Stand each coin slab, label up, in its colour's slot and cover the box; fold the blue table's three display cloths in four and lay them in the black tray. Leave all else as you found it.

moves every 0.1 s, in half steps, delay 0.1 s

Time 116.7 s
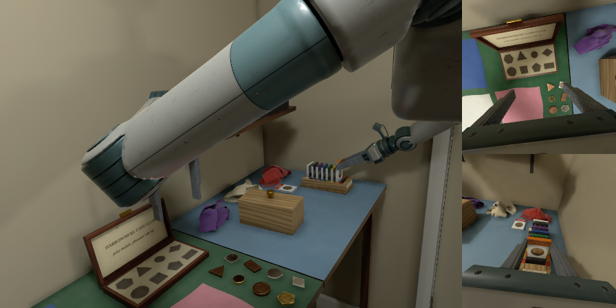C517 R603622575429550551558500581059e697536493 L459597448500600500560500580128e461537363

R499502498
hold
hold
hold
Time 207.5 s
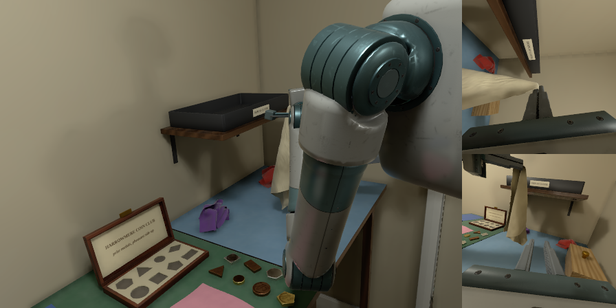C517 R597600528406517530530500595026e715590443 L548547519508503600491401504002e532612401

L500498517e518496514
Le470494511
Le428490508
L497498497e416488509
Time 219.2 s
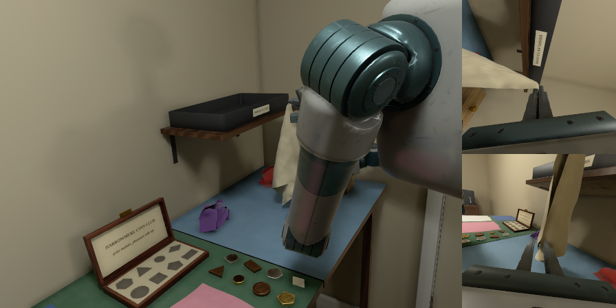C517 R557611530403514482482500598023e677599476 L549548540476503597466406495002e536603420

hold
hold
hold
hold
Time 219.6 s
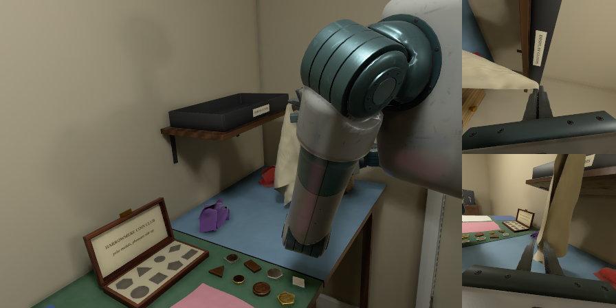C517 R557611530403514482482500598023e676599476 L549548540476503597466406495002e536603420

hold
hold
hold
hold
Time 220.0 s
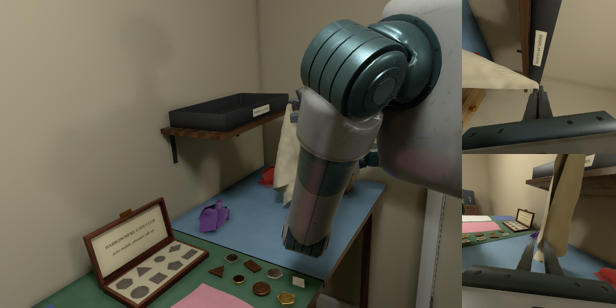C517 R557611530403514482482500598023e676599476 L549548540476503597466406495002e536603420

hold
hold
hold
hold
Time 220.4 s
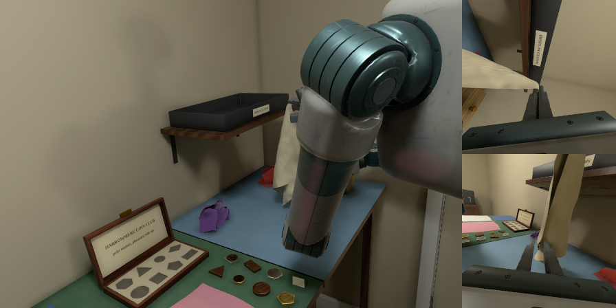C517 R557611530403514482482500598023e676599476 L549548540476503597466406495002e536603420

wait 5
R498498494
R496498491
R495498487
R494498485
R495498482
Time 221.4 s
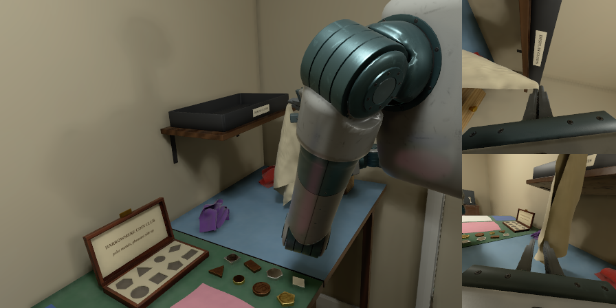C517 R557612529403514482482500598023e677599475 L549548540476503597466406495002e536603420

R495498481501500502497
R497498480
R497498480
R497496482
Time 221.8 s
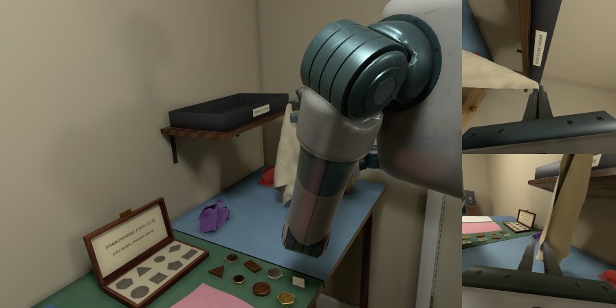C517 R556612526402513482482500598020e677600473 L549548540476503597466406495002e536603420

R497496482
R496496484
R497498486
hold
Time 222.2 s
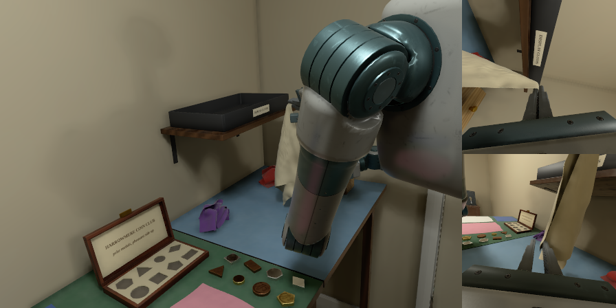C517 R555611523402513482482500598020e678601472 L549548540476503597466406495002e536603420

hold
hold
hold
hold
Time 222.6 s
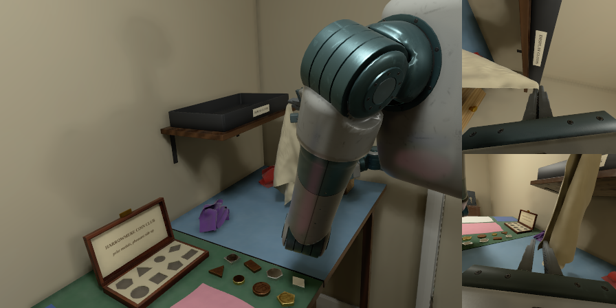C517 R555611523402513482482500598020e678601471 L549548540476503597466406495002e536603420

hold
hold
hold
hold
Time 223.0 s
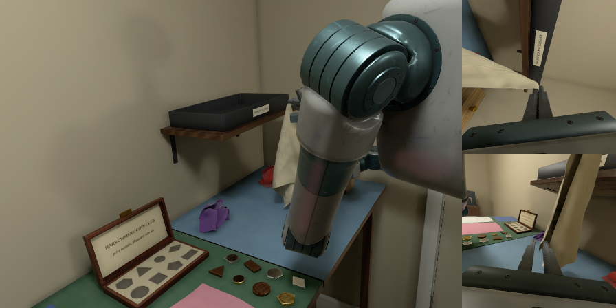C517 R555611523402513482482500598020e678601471 L549548540476503597466406495002e536603420

hold
hold
hold
hold
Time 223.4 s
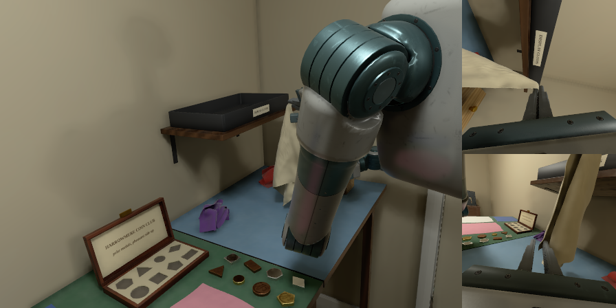C517 R555611523402513482482500598020e678601471 L549548540476503597466406495002e536603420

hold
hold
hold
hold
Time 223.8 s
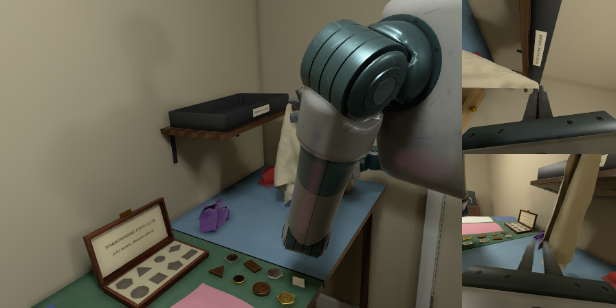C517 R555611523402513482482500598020e678601471 L549548540476503597466406495002e536603420

hold
hold
hold
hold
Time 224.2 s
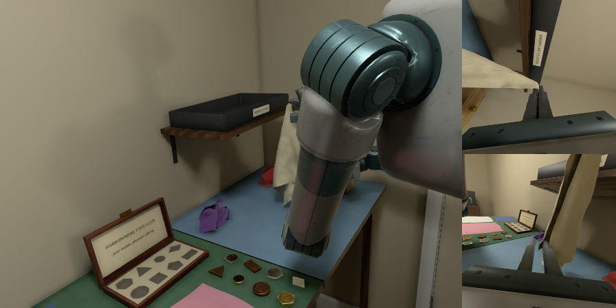C517 R555611523402513482482500598020e678601471 L549548540476503597466406495002e536603420

hold
hold
hold
hold
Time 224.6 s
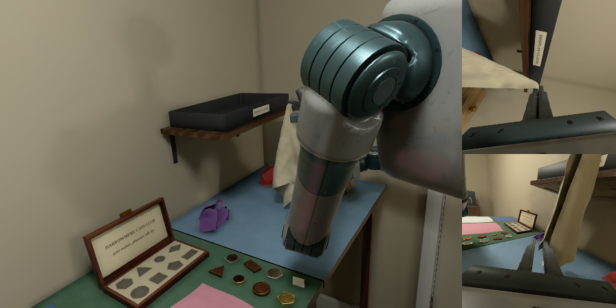C517 R555611523402513482482500598020e678601471 L549548540476503597466406495002e536603420

hold
hold
hold
hold
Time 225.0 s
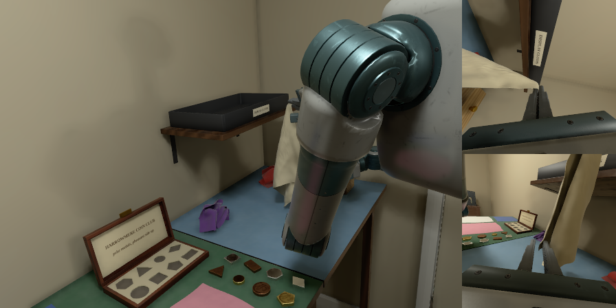C517 R555611523402513482482500598020e678601471 L549548540476503597466406495002e536603420

hold
hold
hold
hold
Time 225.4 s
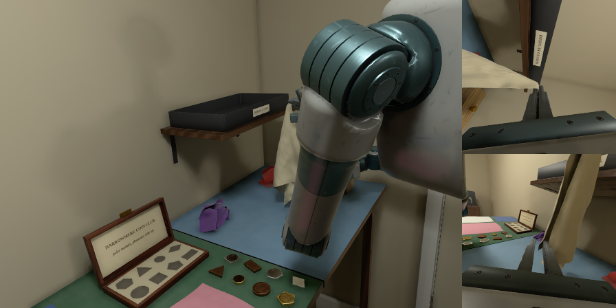C517 R555611523402513482482500598020e678601471 L549548540476503597466406495002e536603420

hold
hold
R496498501500500500493
R493498503500500500480
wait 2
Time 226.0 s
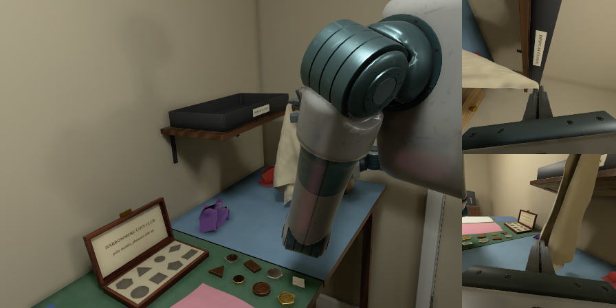C517 R555611523402513482482500598002e677601472 L549548540476503597466406495002e536603420

hold
hold
hold
hold
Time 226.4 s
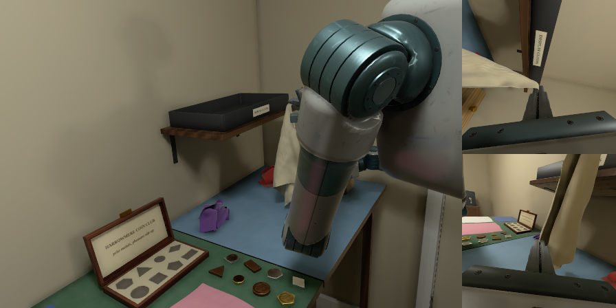C517 R554611523402513482482500598002e677601472 L549548540476503597466406495002e536603420

hold
R499498498
hold
hold
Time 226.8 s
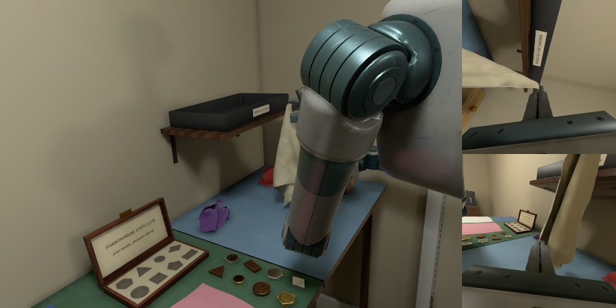C517 R554611523402513482482500598002e677601472 L549548540476503597466406495002e536603420

hold
hold
hold
hold
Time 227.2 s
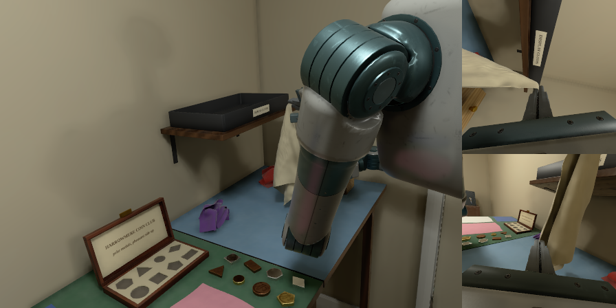C517 R554611524402513482482500598002e677601472 L549548540476503597466406495002e536603420

R503492503506502498500 L495500493
R509486507512504498500 L494502490499500498500
R514476514520506497500 L491504482497502497500
R520470518525506497500 L489506476495504498500
R521466522526506496500 L485508473495504498500e473504487
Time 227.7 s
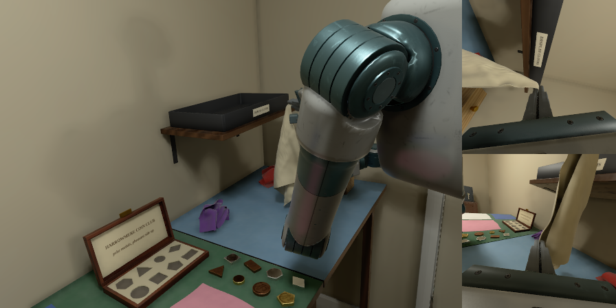C517 R556610525402515485484495599002e679600472 L548549539476504597466406496002e535604419

R524466523529508497500e532480511 L484510474495504498500
R521464522531508497500e534480510 L485510473494504496500
R524464523531508497500e531482507 L485512473494504496500
R522462524529508497500e526484507 L487510473494506496500
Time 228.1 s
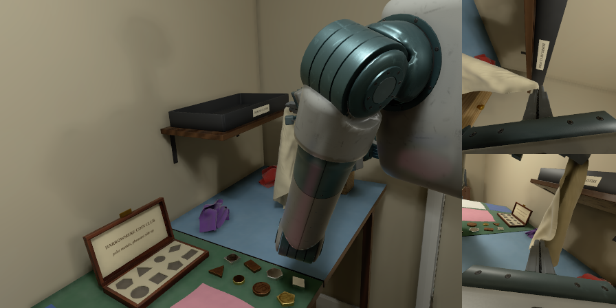C517 R560604529402520492488479597002e685597474 L546551535479508597464407500002e531604417

R520462524529508497500e524484506 L485510472
R516460524531508497500 L482510470495504498500
R513460523531508497500 L482510470495504498500
R510460522530508495500 L483510472494504496500
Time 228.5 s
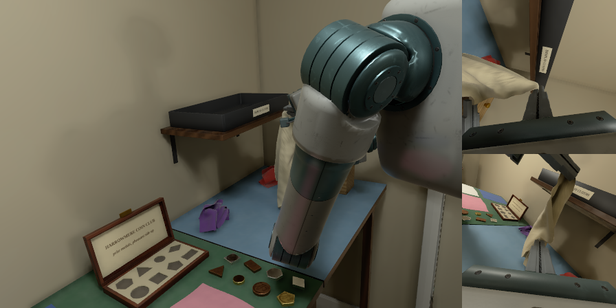C517 R563598534403523500491462592002e689594475 L543553531482511598463407504002e527606413

R508462521529506493500 L480512471494504496500
R503462520529504491500 L480510471494504496500
R501462519529502491500 L480510471495504498500e469502482
R496462519528502489500 L480510469495502498500e468502482
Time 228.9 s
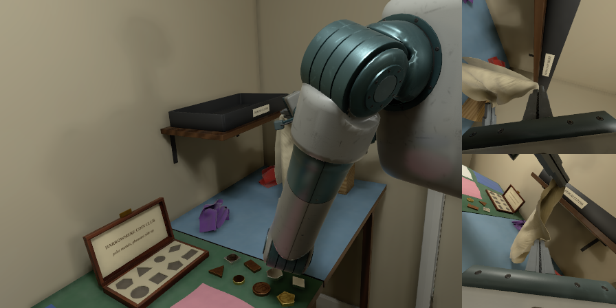C517 R565592538404526508493447585002e692591477 L540555527485515598461408508002e523607410

R495462519530502489500 L478510470495502498500e469502482
R490460519530502489500 L477510468495502498500
R489460517530502489500 L477510468494504496500
R489458517528504489500 L477512468492504497500
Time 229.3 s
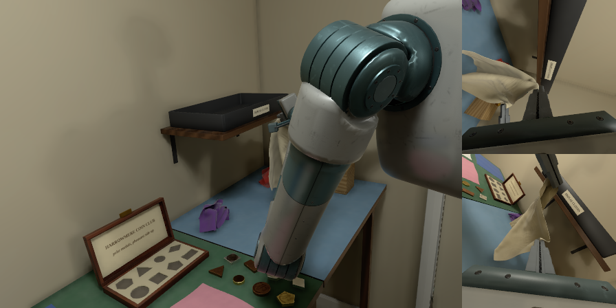C517 R564586542406531514490434574002e693587482 L537557522486519597460409512002e518607407

R489460517528504489500 L477512468
R489460517530502489500 L477512468495502498500
R488458520530502489500 L477512468495502498500e470500477
R488458520530502489500 L477510468492502497500e467498481
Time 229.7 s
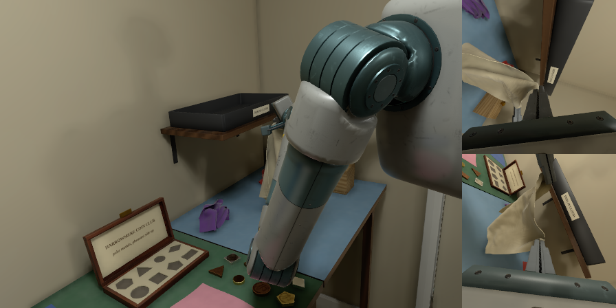C517 R562579545408534521486423563002e691584487 L533559517489522597458410516002e514608402

R488458520528502489500 L477510468e466496479
R489458517528502489500 L477510468495502498500e468496478
R489458517530502489500 L477512468493504498500e468498474
R489458517530502489500 L477510468492504497500e471498475
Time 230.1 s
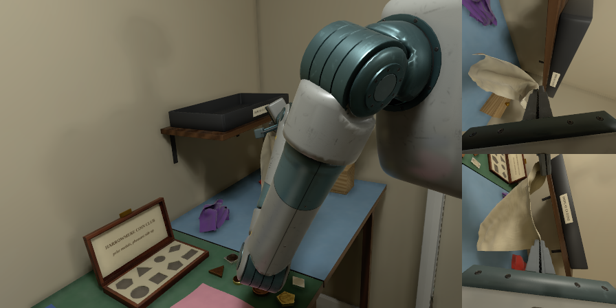C517 R561573549411536528481415549002e688582492 L529561512490526596457412520002e508607398

R489460517528502489500 L477510468e471496475
R491464516524502491500 L480508471495502498500e474498478
R495472515519504493500 L484506476e478498483
R500480511513504495500 L489504483
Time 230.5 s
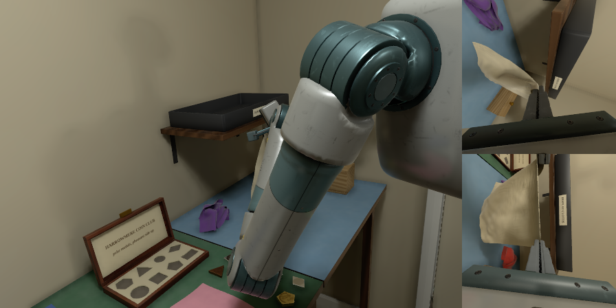C517 R559566552414537534475410535002e685579496 L525563508493530595456413524002e504607394

hold
hold
hold
hold
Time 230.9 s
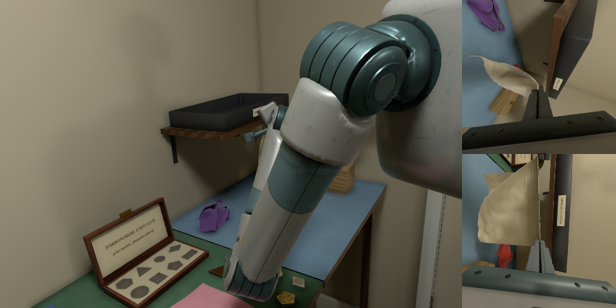C517 R558564552415537537473409530002e684579497 L525564507494530595456414524002e502607393

hold
hold
hold
hold
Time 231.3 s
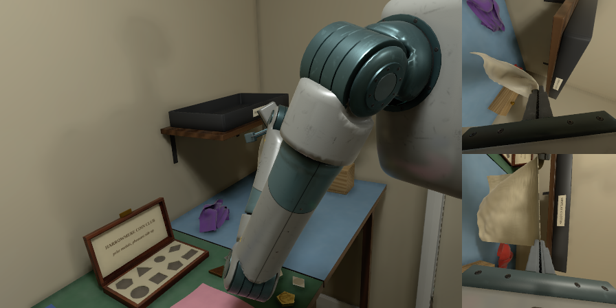C517 R558564552415537537473409530002e684579497 L525564507494530595456414524002e502607393

hold
hold
hold
hold
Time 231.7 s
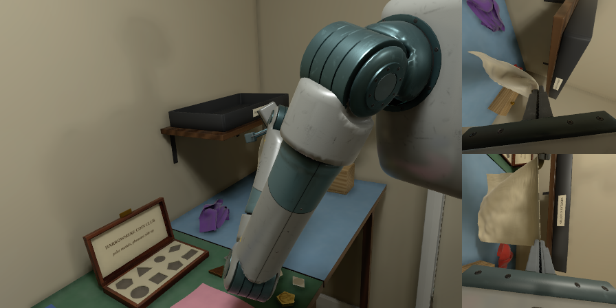C517 R558564552415537537473409530002e684579497 L525564507494530595456414524002e502607393

hold
hold
hold
hold
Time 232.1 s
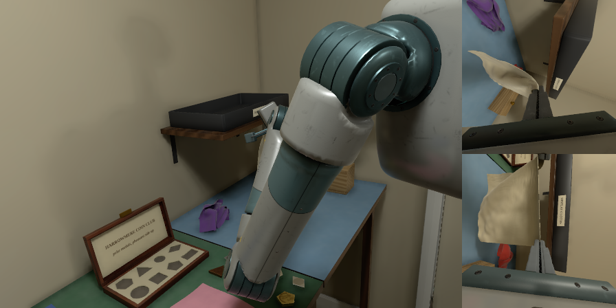C517 R558564552415537537473409530002e684579497 L525564507494530595456414524002e502607393

hold
hold
hold
hold
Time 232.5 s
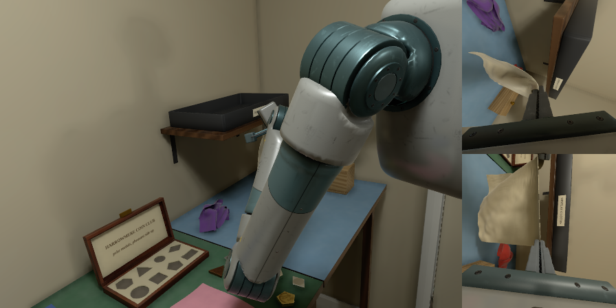C517 R558564552415537537473409530002e684579497 L525564507494530595456414524002e502607393

hold
hold
hold
hold
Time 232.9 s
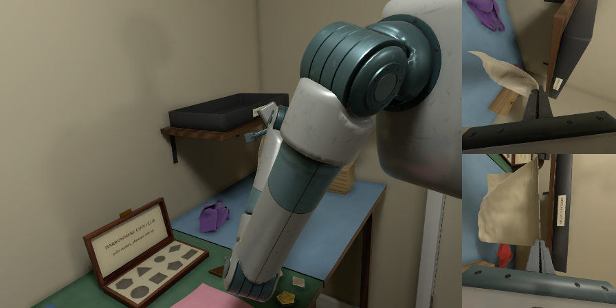C517 R558564552415537537473409530002e684579497 L525564507494530595456414524002e502607393

hold
R511504502499504498500 L499506487496500500500
R516512498 L505514485493500498500
R524524489498506494500 L517526483490500497500
R530532484498506494500 L526534479488500496500
R533538479497506493500 L533538479488500496500
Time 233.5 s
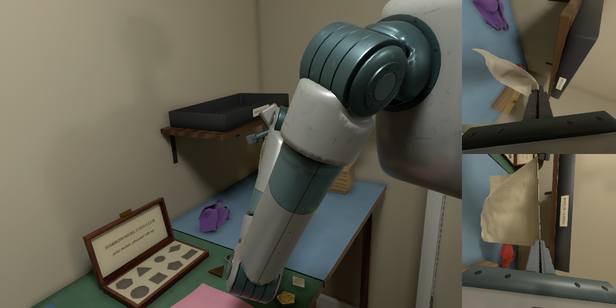C517 R560567550416539537472409532002e685579496 L527567506495533594454415527002e504608392

R532538477497506493500 L533538479488500496500
R526534479 L530536482490500495500e519508493
R521526483498504494500 L522528485490500497500e511504496
R513514489 L513516489e506502498
